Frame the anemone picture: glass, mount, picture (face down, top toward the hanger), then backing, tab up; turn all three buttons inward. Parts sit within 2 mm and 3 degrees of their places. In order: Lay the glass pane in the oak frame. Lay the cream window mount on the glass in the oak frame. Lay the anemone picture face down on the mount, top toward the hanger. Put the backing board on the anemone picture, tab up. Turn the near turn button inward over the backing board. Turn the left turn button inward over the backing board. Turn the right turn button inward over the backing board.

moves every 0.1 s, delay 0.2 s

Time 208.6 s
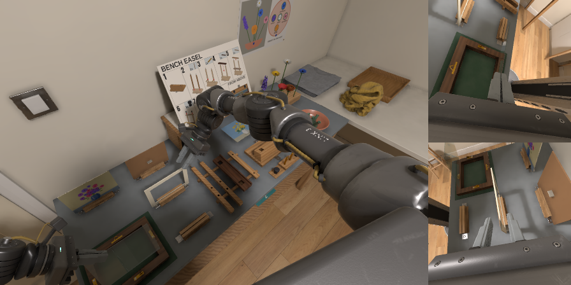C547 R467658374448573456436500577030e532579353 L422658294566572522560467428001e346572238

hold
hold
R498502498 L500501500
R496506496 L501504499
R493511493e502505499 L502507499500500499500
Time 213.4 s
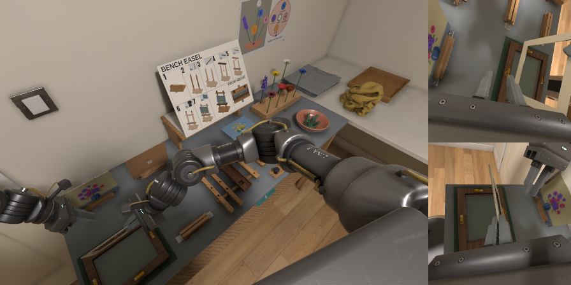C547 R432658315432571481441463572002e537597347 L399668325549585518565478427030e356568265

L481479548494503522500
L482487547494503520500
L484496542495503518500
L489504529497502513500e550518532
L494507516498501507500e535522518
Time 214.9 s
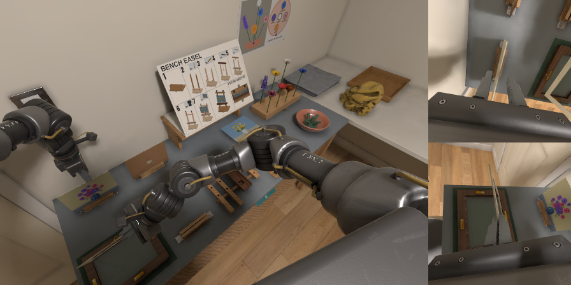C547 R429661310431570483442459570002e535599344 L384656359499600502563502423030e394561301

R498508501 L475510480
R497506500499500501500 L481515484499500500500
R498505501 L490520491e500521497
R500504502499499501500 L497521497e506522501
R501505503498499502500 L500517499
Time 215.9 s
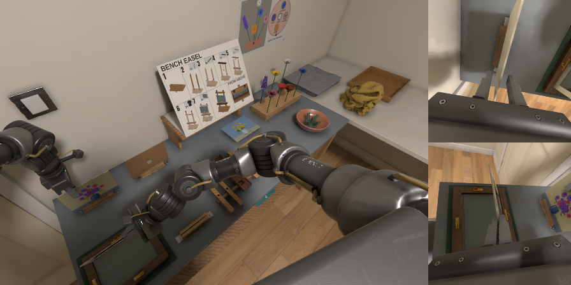C547 R428667312429567480442459571002e536603342 L372668350500600500564500423030e387569296

hold
hold
R500500500
hold
hold
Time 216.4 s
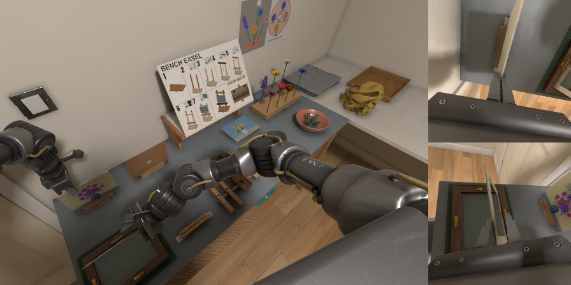C547 R429668313429567480442460571026e537603343 L372668350500600500564500423001e387569296

R503501496 L500496500
R507504492 L501490500
R512509485 L503481497500498500500
R515513481 L507476492500494500500
R517518480 L514476483501486500500
R516522480 L521481476502478501500
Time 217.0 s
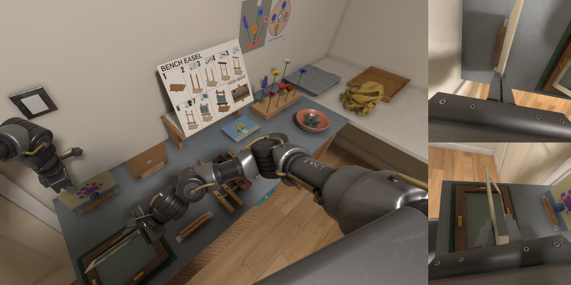C547 R431670309429567480442460571026e539605342 L372664349499600500564501423001e385565295

R513524483 L526486473502472502500
R509523488 L528491473502468503500
R506521493 L530494474502466503500
R503518496 L532496475502466503500
R502512497 L532498477501467503500e503499503
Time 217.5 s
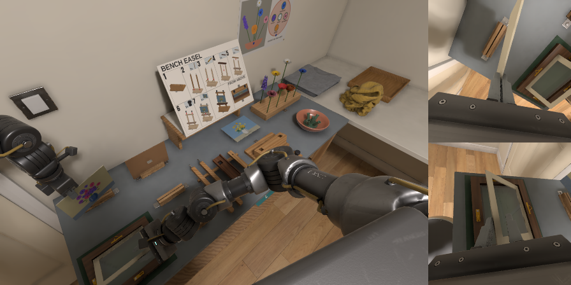C547 R438681301429567480442460571026e544613337 L383655338496600503589505455001e370559285

R502508497 L531499478500466503500e510491511
R503503496 L531498480500466503500e516483517
R504501495 L532499481499466503500e520487520
R506496495e502501500 L531499483499466504500e523489520
R509491495499500500500 L530500484499466504500e523495519
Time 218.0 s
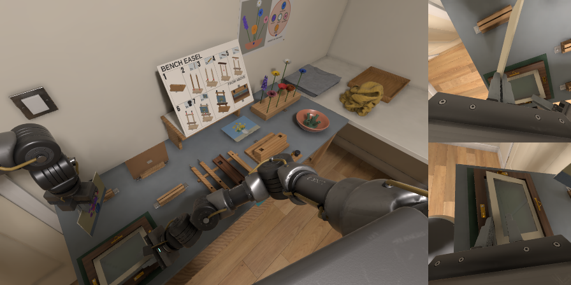C547 R440687299429567480442460571026e545617334 L399654326488599500598511514001e372556286

R514480498495502499500e506496504 L529500486499465503500e524493518
R521472503490504496500e521486515 L527501487498465503500e523497516
R531468512485506494500e529478521 L526500489497465503500e522496515
R538471519482506493474e535474522 L525501490497466503500e519499512
R541479524481507493500e537476518 L524502491497466502500e517497510
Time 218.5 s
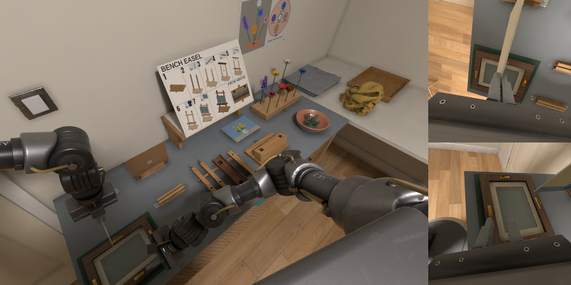C547 R444682297429567478443464574026e551614337 L413654319485598491576517563001e384553296

R539488525483506493500 L522503491497466502500e512502507
R530495519487504494500 L519503491497466502500e506507503
R519499513492503496500 L518503491497466501500
R509501506496501498500 L515504490496466500500
L513505490496466500500
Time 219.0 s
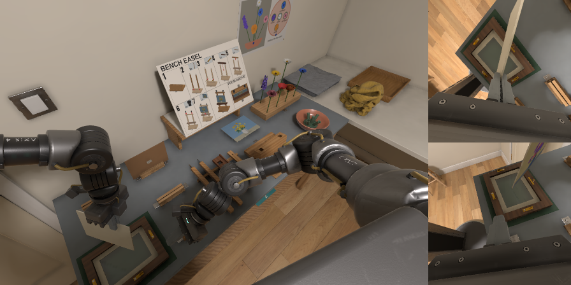C547 R464670308434567465450496586000e567603345 L426655313491597476519525595001e391553300

R499500500 L512507491496466500500
L511508491497467499500
L509510490497470499500
L507511490497475499500
L505511492498483499500
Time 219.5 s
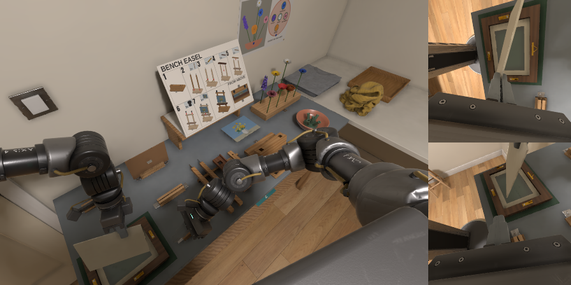C547 R467671310435567463451500587000e570602345 L433658309508595470462531587001e386562296

L504508495499491499500
L502504498500496500500
L501501499
hold
hold
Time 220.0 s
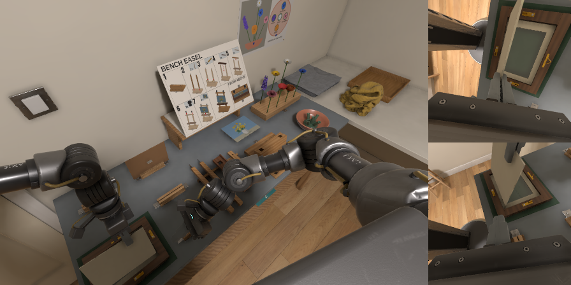C547 R467671310435567463451500587000e570602345 L436663305518594470441534573001e381569292

hold
L500502499
L501504499
L502507498
L502508498
L503508498500499499500
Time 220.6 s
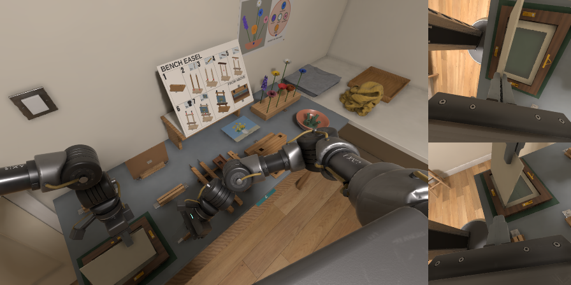C547 R467671310435567463451500587000e570602345 L436664305518594470440534573001e381570292

L503506499
L502503499
L501502499501500499500
L500501498502499498500e494499496
L499501497502499498500
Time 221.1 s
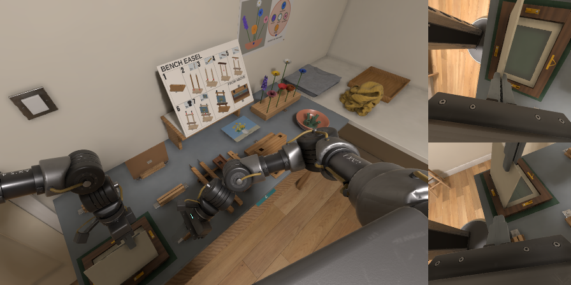C547 R467671310435567463451500587000e570602345 L437667304519594471440535572001e382573291

L498501497502499498500
L499501496
hold
L500500498500500500524
hold
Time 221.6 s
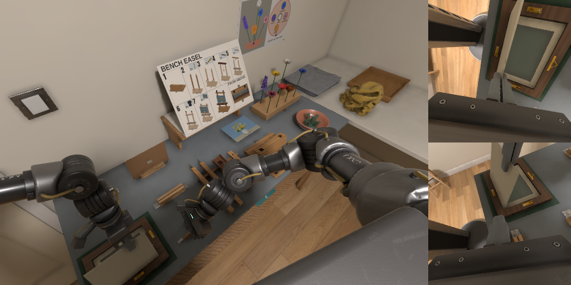C547 R467671310435567463451500587000e570602345 L437668303522594474440534572001e378573289

hold
hold
hold
hold
hold
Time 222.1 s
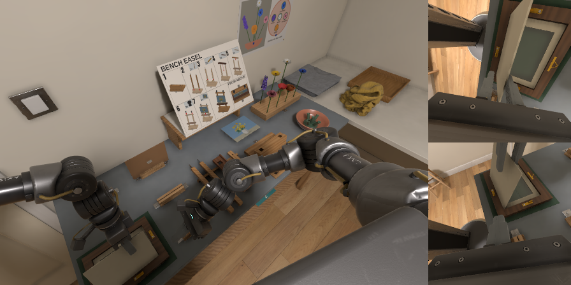C547 R467671310435567463451500587000e570602345 L436668302522594474440534572025e378573288

hold
L497501503
L493504508
L488509514
L485513519
L483518521
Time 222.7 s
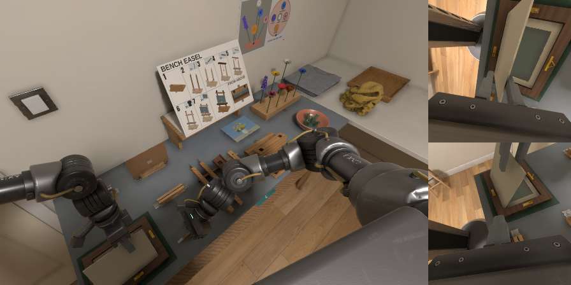C547 R467671310435567463451500587000e570602345 L435669305522594474440534572025e378573289

L484521519
L486524516500500500500
L488525514
L492523509
L495519505
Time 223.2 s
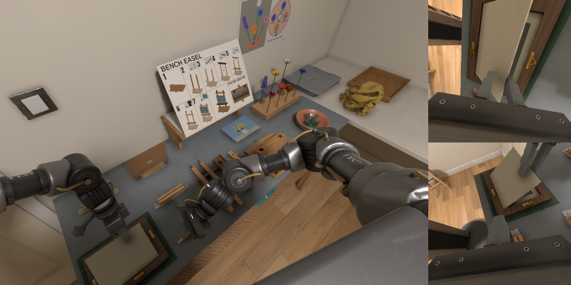C547 R467671310435567463451500587000e570602345 L427679314522594473440535572025e383577291

L497516502
L497513501
L497508502
L497504503
L497501505
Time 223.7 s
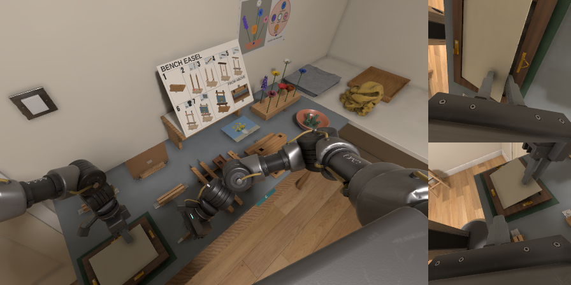C547 R467671310435567463451500587000e570602345 L424688316522594474440534572026e388583292

L496498506
L494492509501502499500
L492485513503505498500
L492478517506511495500e494479505
L493475520509518493504
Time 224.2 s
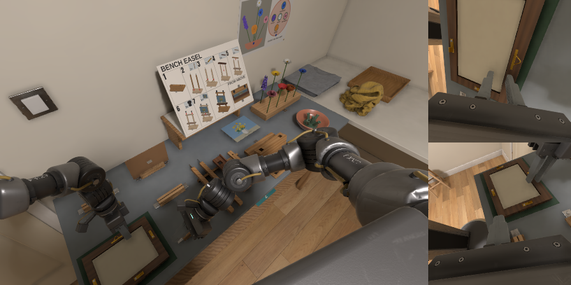C547 R467671310435567463451500587000e570602345 L422688319522594474441534573025e389583293

L495478520512524492500
L496482518514527491500
L496485518516528491500
L495487518516528491500
L496488518516528492500
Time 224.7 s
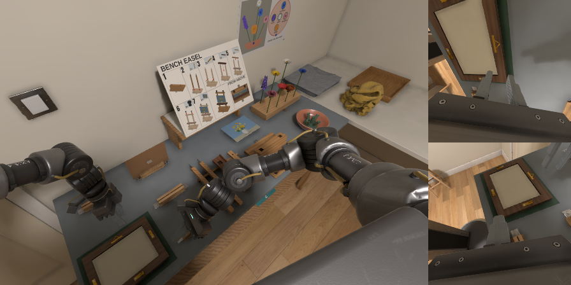C547 R467670310435567463451500587000e569602345 L419677329527595482473525593029e385572294

L497488519517528493500
L497488520517528495500
L496488520518528495500
L496488519518527496500
L496488520519527496500
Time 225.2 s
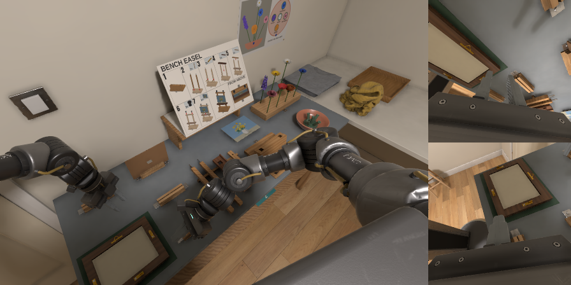C547 R467670310435567463451500587000e570602345 L417670340534594496530493595029e382566293

L497489520519527497500
L496490521519527498500e496500496
L496490521520527500500e496501498
L497491520520527500500e497501497
L496490521520527501500e499500498
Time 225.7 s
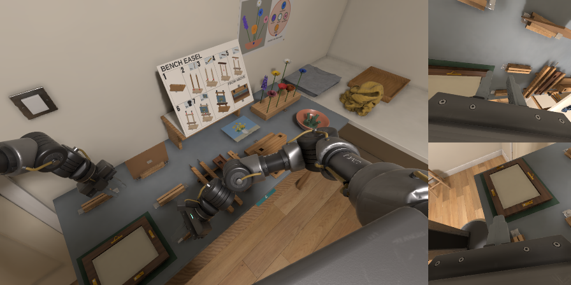C547 R467670310435567463451500587000e570602345 L415664349540591508565465567029e379562292

L497491520520526502500e499502499
L497491521521525502500
L497492522522525503500
L497492523522525504500
L498493522522525505500e503505501
